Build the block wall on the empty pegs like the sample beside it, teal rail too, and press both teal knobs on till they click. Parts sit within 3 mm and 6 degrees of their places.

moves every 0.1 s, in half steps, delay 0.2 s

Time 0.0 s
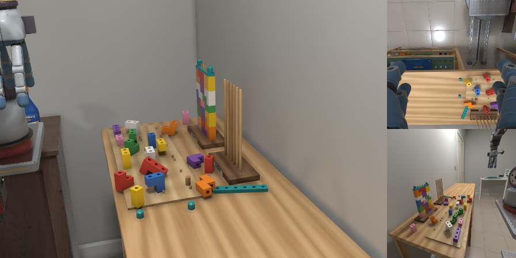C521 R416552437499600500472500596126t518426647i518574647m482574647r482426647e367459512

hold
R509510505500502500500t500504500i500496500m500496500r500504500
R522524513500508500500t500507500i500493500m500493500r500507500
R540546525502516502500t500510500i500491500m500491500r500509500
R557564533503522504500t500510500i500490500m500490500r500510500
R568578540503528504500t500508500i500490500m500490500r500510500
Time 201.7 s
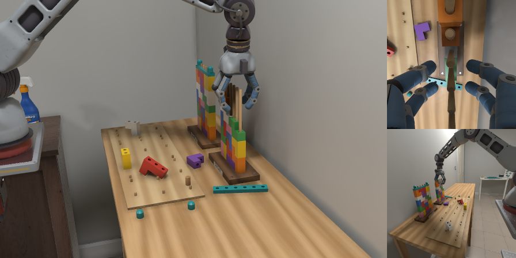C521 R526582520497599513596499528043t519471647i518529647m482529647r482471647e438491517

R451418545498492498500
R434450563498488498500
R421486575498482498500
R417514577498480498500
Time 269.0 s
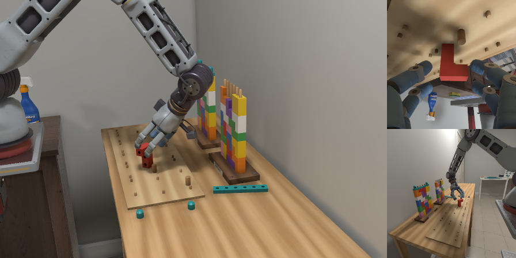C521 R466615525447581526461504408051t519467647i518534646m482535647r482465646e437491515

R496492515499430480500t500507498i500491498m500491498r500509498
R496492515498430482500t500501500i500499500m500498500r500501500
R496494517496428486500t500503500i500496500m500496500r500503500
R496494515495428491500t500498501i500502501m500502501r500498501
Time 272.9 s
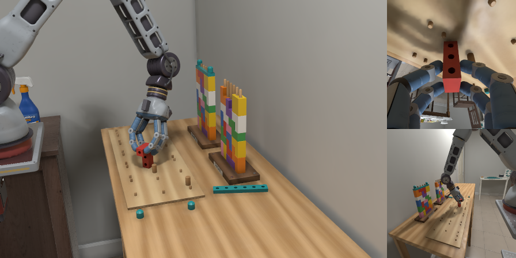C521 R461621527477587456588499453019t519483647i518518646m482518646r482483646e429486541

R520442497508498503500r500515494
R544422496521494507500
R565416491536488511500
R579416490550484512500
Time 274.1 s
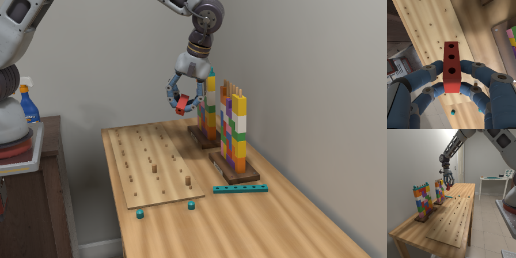C521 R495582524469590531594533499018t519484646i518518646m482517646r482483646e430485514

R573438488566484483500
R577434488566488481500
R583438487564490480500
R589448490558492480500
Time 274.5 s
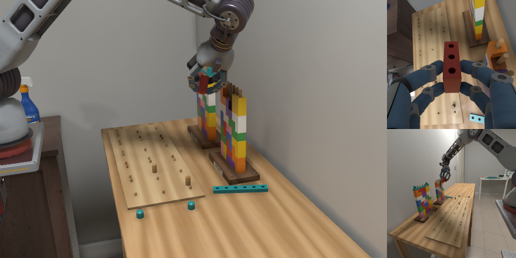C521 R508570523471574561596521519018t519484646i518518646m482517646r482483646e440496503

R574478492544496484500
R544514496525498491500
R518532500
hold
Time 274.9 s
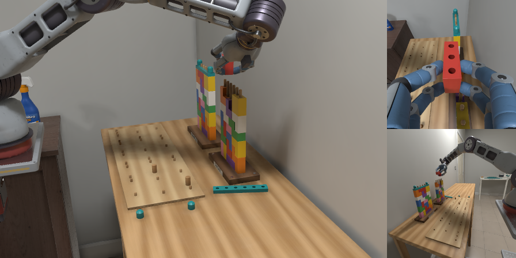C521 R524561522476551582596501528018t519484646i518518646m482517646r482483646e450513495

R500508502
hold
hold
R500508502502502498500
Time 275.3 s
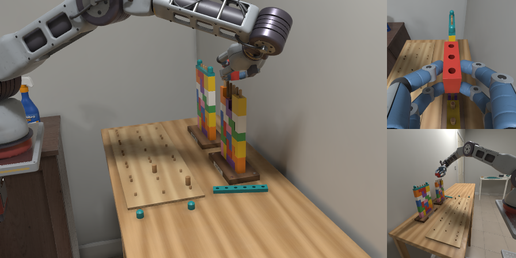C521 R525565522476550583596500528018t519484646i518518646m482517646r482483646e451515495

R500514502504504497500
R500518500
R500514498
R500514500
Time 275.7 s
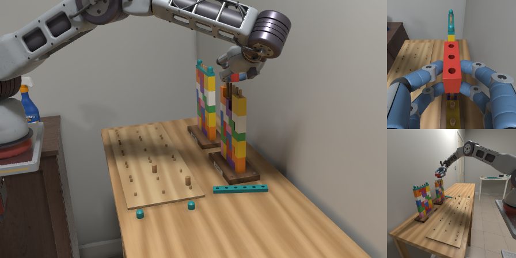C521 R525567522478549584597498526018t519484646i518518646m482517646r482483646e451514495

R500514500
R500522500
R500528500
R500532500
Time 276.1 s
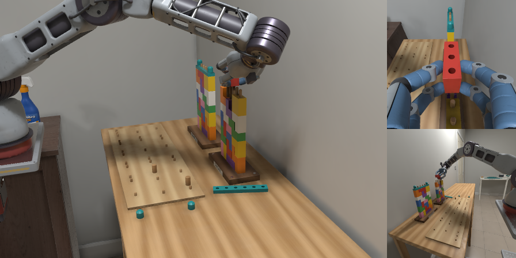C521 R525569522478549584596498526018t519484646i518518646m482517646r482483646e451515495

R500534500
R502546500
R502554500
R500548500
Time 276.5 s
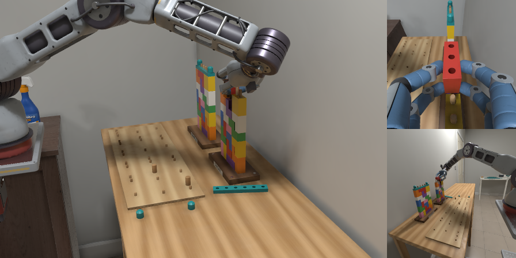C521 R525577522478549584596498526018t519484646i518518646m482517646r482483646e453518494

R500530500500500498500
R500516500
R500510500
hold
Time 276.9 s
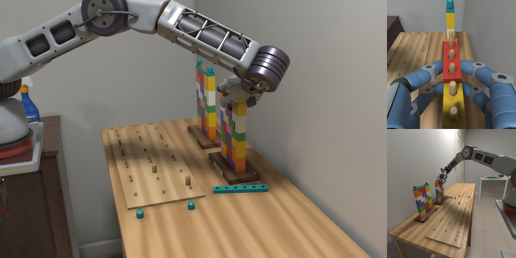C521 R525585522478549584596497526018t519484646i518518646m482517646r482483646e454521494

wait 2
Rt500509497i500487496m500489496r500512496
Rt500503499i500496499m500496499r500504499
Rt500499500i500501500m500501500r500499500
hold
Rt500499500r500499500
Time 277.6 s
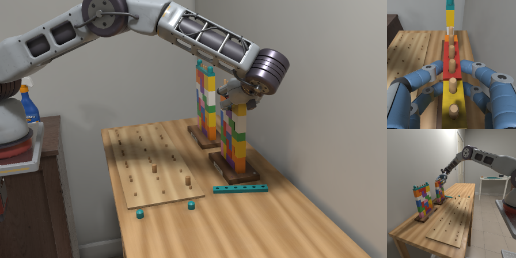C521 R525585522478549584596498526022t519482647i518520647m482519646r482482646e454521494

Ri500501500m500501500
Rt500497500i500503500m500503500r500497500
Rt500492500i500507500m500507500r500493500
Rt500490500i500509500m500509500r500490500
Ri500506500
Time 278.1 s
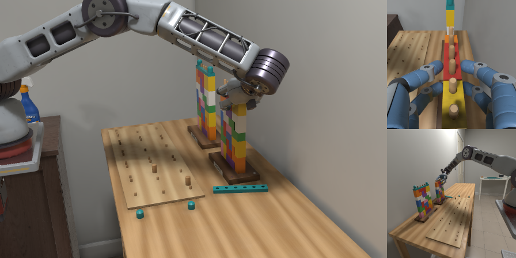C521 R525585522478549584596498526032t519476647i518524647m482524646r482477646e454521494

hold
Ri500501500
hold
hold
R501498496
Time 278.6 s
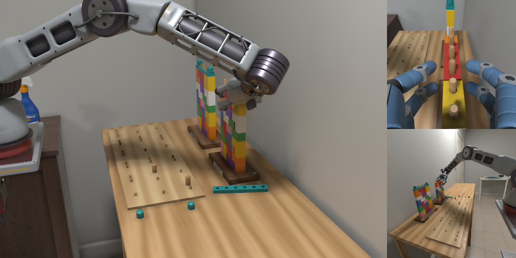C521 R525585522478549584596498526042t519471647i518529647m482529646r482471646e454521494

R506488481
R509478461
R520466435
R528460418495498495500
R532468417483496476500
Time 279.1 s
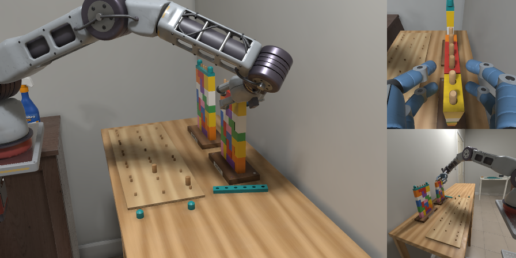C521 R528580513478549584596497526042t519471647i518529647m482529646r482471646e455525490

R531482431468492458500
R533498447461484449500
R537514459457476449500
R535528471458468453500
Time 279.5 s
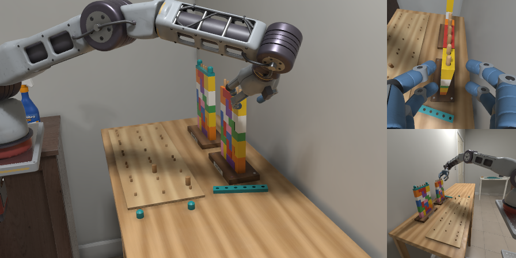C521 R534577500488567573592480534042t519471647i518529647m482529646r482471646e454526487

R527536478456464457500
R522546485457458463500
R517546490458454469500
R513550494458450473500
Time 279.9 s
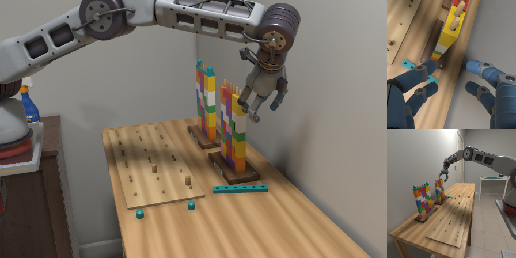C521 R540585494496587548572469562042t519471647i518529647m482529646r482471646e453521492

R510552497461446477500
R506552499461444481500
R506558499464442485500
R502560500464440489500
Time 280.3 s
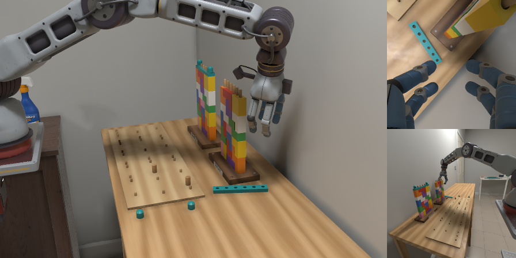C521 R543596493498597522539480590042t519471647i518529647m482529646r482471646e453517500

R502570500469442492500
R503588504479460497500
R500598500490480499500
R500590500
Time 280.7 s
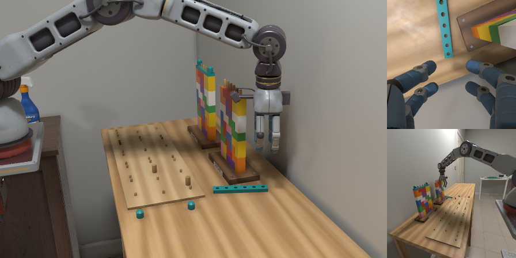C521 R543609492500600502501498600042t519471647i518529647m482529646r482471646e455517506

R500562500
R500532500
R500512500
hold
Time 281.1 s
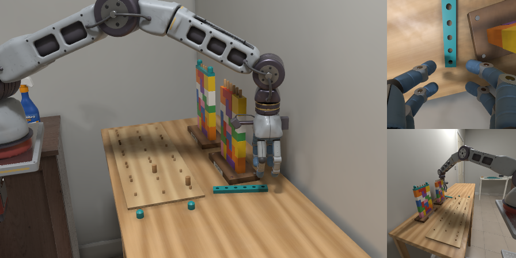C521 R543624492499600500499500600042t519471647i518529647m482529646r482471646e458523506

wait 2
R502512500500500498500t500503500i500497500m500497500r500503500
R504528497t500505499i500493499m500493499r500507499
R504550497t500501500i500499500m500499500r500501500
R502558498t500502500i500497500m500498500r500502500
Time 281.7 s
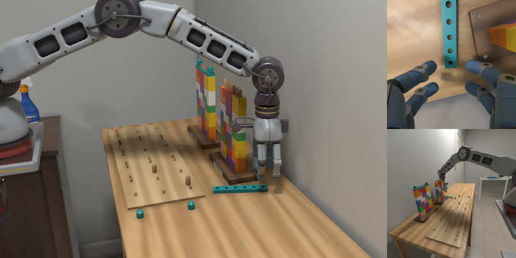C521 R544627492500600500499500600034t519475646i518525646m482525646r482475646e458524505

R500548500t500499500i500501500m500501500r500499500
R500528500i500501500
R502512500m500501500
R500506500
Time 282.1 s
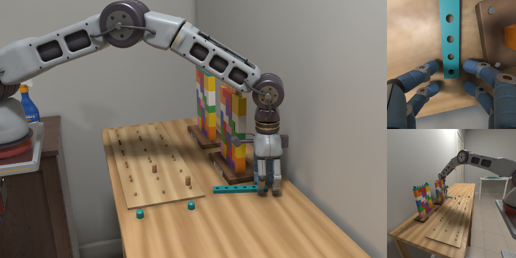C521 R544635492500600500499500600035t519474646i518525646m482526646r482474646e460530505

hold
Rr500500501
Rt500500501
Ri500501501r500499501
hold
Rt500515500i500492502
Ri500493502
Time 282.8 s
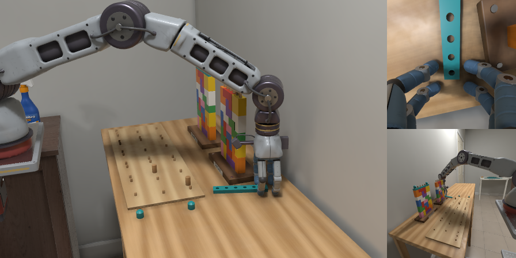C521 R544635492500600500499500600035t519475647i518525647m482526646r482475647e460530505

Ri500493502
Ri500491501
Ri500491500
hold
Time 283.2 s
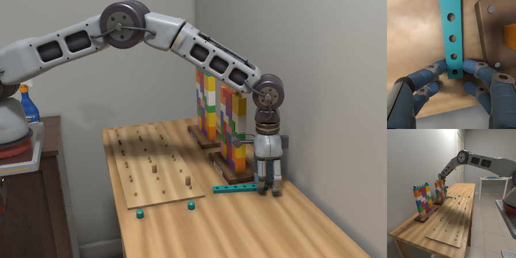C521 R544634492500600501499499600020t519487647i518523649m482526646r482474647e460530505

Rt500504499
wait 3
R500508498
R500506498
hold
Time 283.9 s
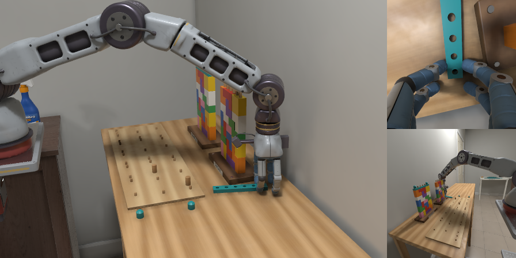C521 R544634492500600501499499600020t519487648i518523650m482526646r482474647e460530505

hold
Rt500506499i500491497
Rt500503499i500484495
Rt500500499
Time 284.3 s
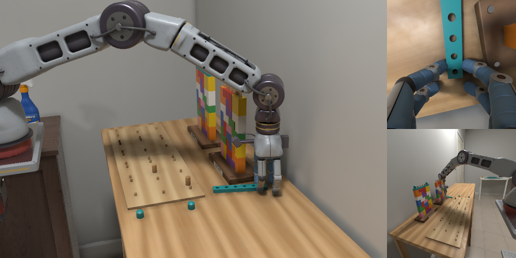C521 R544634492500600501499499600019t519488648i518523650m482526646r482474647e460530505

Rt500497498
Rt500497497
Rt500499497i500488496
Rt500503498i500489496
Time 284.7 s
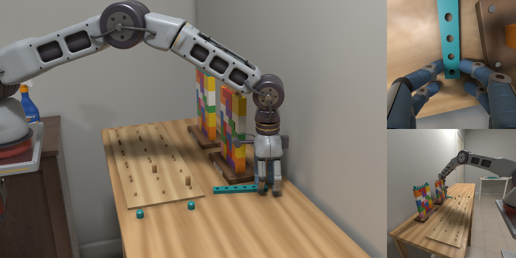C521 R544635492500600500499500600020t519480647i518515648m482526646r482474647e460530505

Rt500508499i500489496
Rt500511500i500489496
hold
Ri500487495
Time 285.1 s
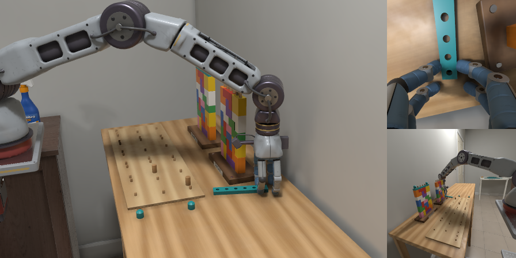C521 R544635492500600500499500600018t519480648i518514647m482526646r482474647e460530505

Ri500486494
Ri500485494
hold
R500500502
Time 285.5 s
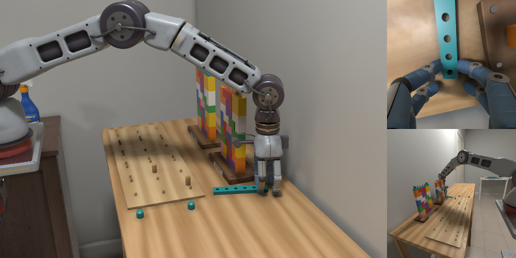C521 R544635492500600500499500600018t519481649i518515647m482526646r482474647e460530505

hold
hold
R500500500
hold
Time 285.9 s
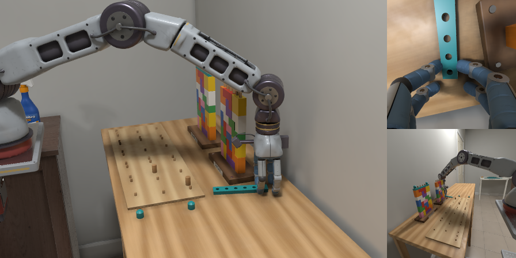C521 R544634492500600500499500600018t519480649i518514647m482526646r482474647e460530505

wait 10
R500482500
R500458500
R500422500
R500400500
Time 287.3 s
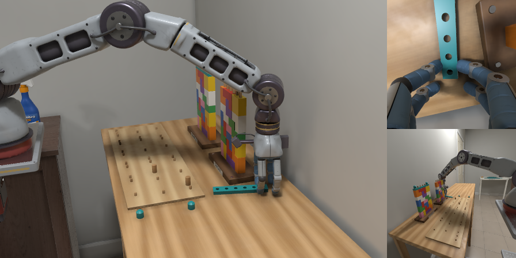C521 R544631492500600500499500600018t519480649i518514647m482526646r482474647e459527505

R500386500
R500384500
R498384502
R494384503
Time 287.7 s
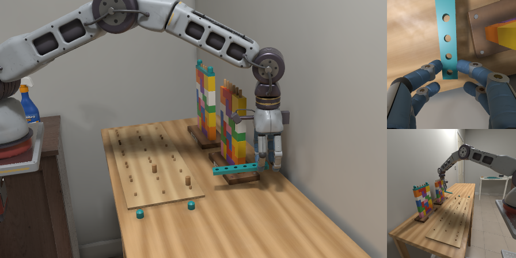C521 R544613492501600500499500600018t519480649i518514647m482526646r482474647e455517506

R491386507
R487388510500504500500
R482398514500522500500
R476412517500544502500
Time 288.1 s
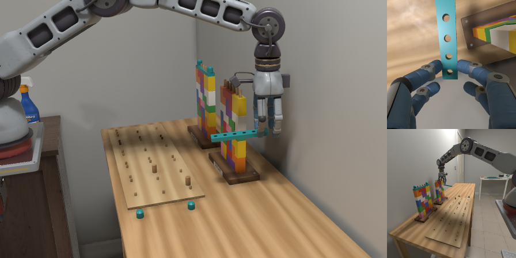C521 R542587493501600500500500600018t519480649i518514647m482526646r482474647e450508507

R472428520500560502500
R471442522500568502500
R467454524500572500500
R465464527502572500500
